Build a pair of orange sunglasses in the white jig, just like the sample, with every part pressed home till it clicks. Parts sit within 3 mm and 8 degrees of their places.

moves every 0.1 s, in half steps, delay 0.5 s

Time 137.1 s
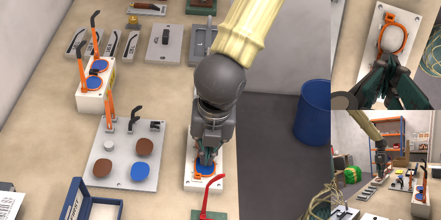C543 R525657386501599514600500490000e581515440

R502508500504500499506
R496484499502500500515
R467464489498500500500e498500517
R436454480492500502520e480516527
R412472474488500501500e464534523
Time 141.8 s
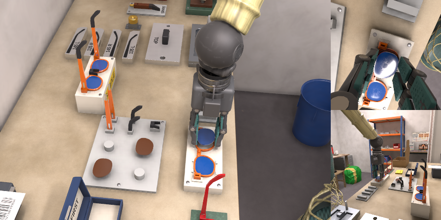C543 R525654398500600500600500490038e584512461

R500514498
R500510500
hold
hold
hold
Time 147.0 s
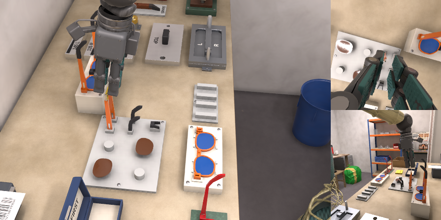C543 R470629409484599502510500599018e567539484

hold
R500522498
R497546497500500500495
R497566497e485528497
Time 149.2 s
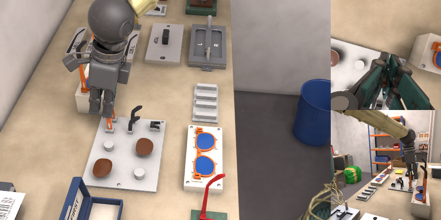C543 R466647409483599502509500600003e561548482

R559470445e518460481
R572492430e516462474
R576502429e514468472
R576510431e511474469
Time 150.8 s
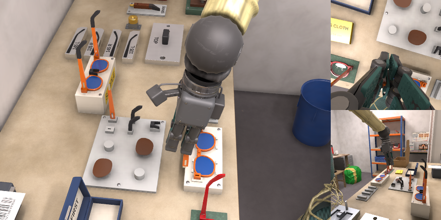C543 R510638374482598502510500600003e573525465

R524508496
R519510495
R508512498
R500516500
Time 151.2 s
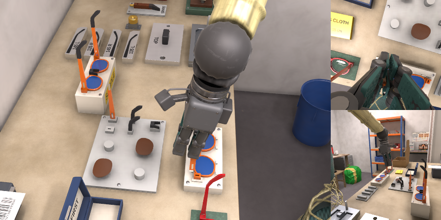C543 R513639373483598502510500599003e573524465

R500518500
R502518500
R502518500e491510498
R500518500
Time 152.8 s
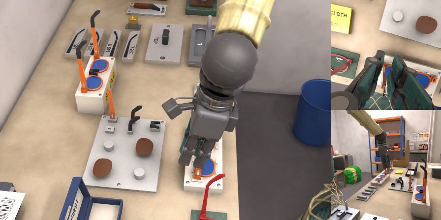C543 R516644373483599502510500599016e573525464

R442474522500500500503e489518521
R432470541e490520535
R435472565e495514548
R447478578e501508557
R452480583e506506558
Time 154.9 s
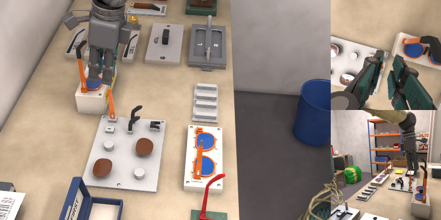C543 R467629419483599502510500600019e568540489

R503546497500500500494
R503566497e485526497
R502572500e484532500
R500558500e485526499
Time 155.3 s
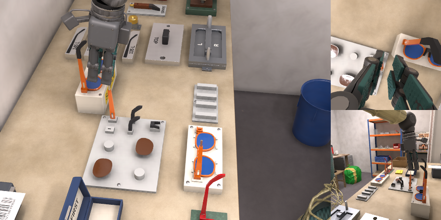C543 R467629419483598502509500600019e568540489

R500538500e489518498
R502518500e496508499
Re498502499
hold
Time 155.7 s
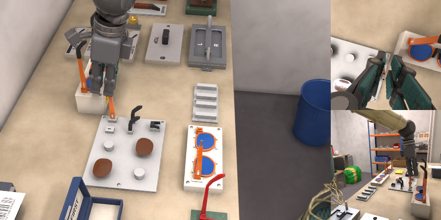C543 R467640418483599502509500600013e566543489

hold
R500500500500500500487
hold
hold
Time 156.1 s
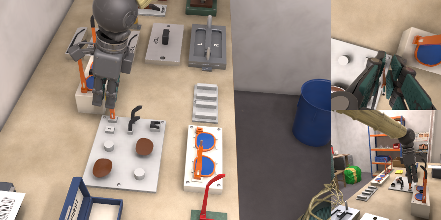C543 R467648418483598502509500600013e564547489

hold
hold
hold
R500480498
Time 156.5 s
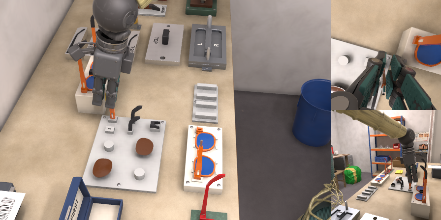C543 R467647418483598502509500600005e564547489

R501458498
R506428499e517470504
R518416496e524460507
R548440487e529454512
R583474476e534452514
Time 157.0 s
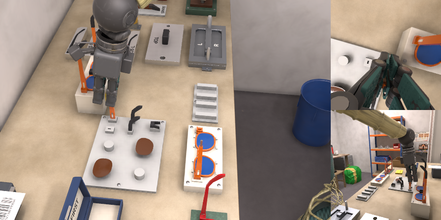C543 R467647418483598502509500600003e564547489

R600498472e534454514
R603508474e533456511
R603512474e530460507
R604516471500502498500e528464504
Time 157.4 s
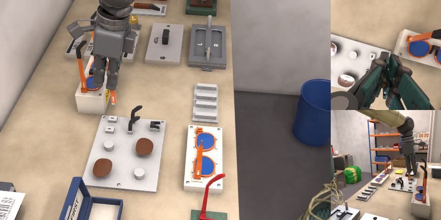C543 R470632417482598501509500600003e568540489

R601522476e525470500
R592528480e520476497
R569528488e512486497
R544522494e505492497
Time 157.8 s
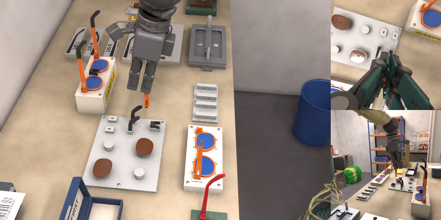C543 R491632412482598502509500600003e576530492

R522514497e500500498
hold
hold
hold
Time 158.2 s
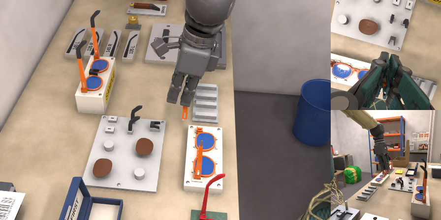C543 R512637407482598502510500599003e581522493

R512504499
R524508496
R518512498
R506514499
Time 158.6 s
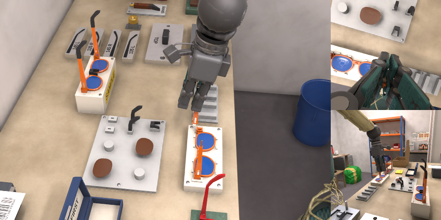C543 R516639406483598502510500599003e582521492

R500516500
R500516500
R502516500e491510498
R500516500e491510498
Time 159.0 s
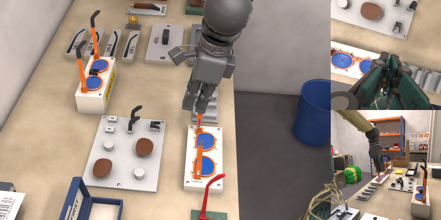C543 R519640406482598502510500599003e583520492

R500516500e491510498
hold
hold
R500510500
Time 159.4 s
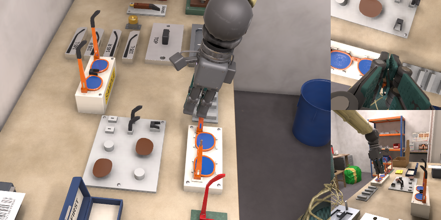C543 R519643406483598502510500599003e582521491

R500502500502500500510
hold
R500500498500500500500
hold
R500498500
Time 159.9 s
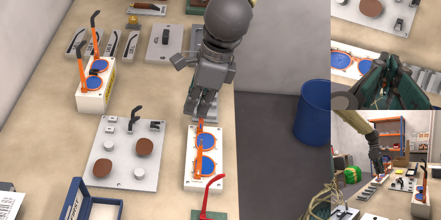C543 R519643406483598502510500599003e581521492

hold
hold
R480490503
R456482504500500500503
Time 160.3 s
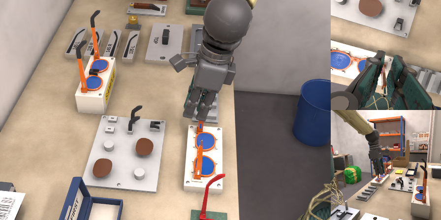C543 R519644406483599502510499599016e582521491

R429480504499500496503e479530505
R411484505499500494503e464548502
R400494505500500490500e455558494
R400502501499498488500e449564483
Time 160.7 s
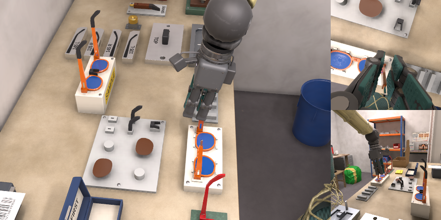C543 R519643406483598502510500599016e582521491

R402510501499500488500e449566477
R408518503498500490500e454562472
R433522504e466548477
R460518503500500500500e480530484
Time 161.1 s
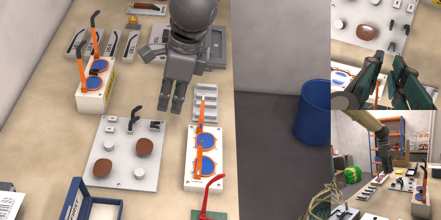C543 R502639407486599502510500599019e577527492

R482508500e492512492
hold
R500500500
hold
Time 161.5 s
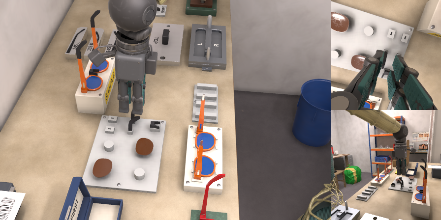C543 R482642408496600500510500600019e566541487

R500502500
R500516498
R500534498502500501496
R498550499
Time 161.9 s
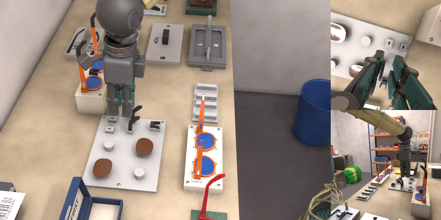C543 R478644408496600501510500600019e563546485

R498556499500500500497e485530497
R498548500e488528501
R498532500e492518500
R500512498e496508499
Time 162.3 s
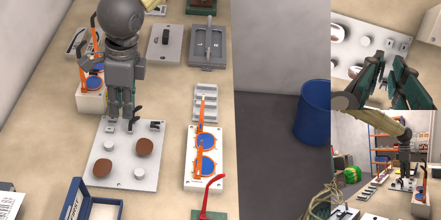C543 R478647408495600501510500600019e563546485

hold
R500500502
hold
R500500500500500500486
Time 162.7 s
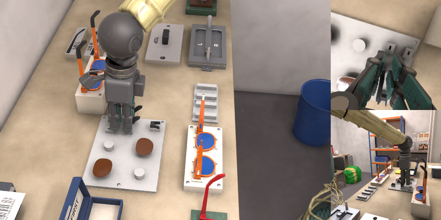C543 R477657408495600501510499600014e560551483

hold
hold
hold
hold
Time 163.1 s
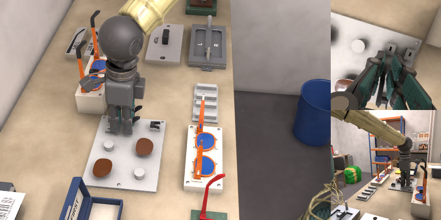C543 R477658408495600501510499600014e560552483

hold
R502480500
R505458495
R517442477e513468495
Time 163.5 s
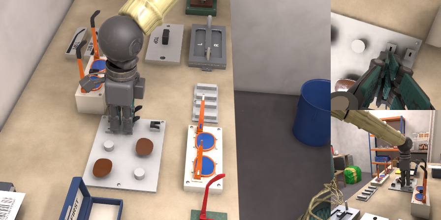C543 R477658408495600501510499600006e560552483

R529438458e513466485
R539440439501500498500e512464472
R546442427499500496500
R549442423499500496500
R550444424499500496500
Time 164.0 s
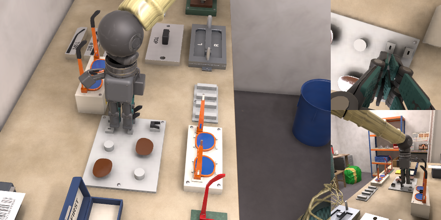C543 R478654408495600501510499600005e561550483

R550444426499502494500e512470464
R555448429e511474469
R568460441499500496500e518468479
R578474457e522464491
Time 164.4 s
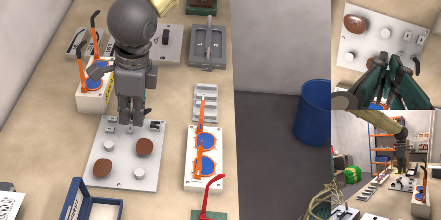C543 R486641396496600501510499599005e564541478

R568488476e518472500
R545498491
R522502497
hold
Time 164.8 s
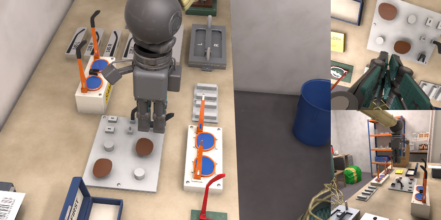C543 R497629380499600501511499599005e567534470

hold
hold
R510506500
R518510500
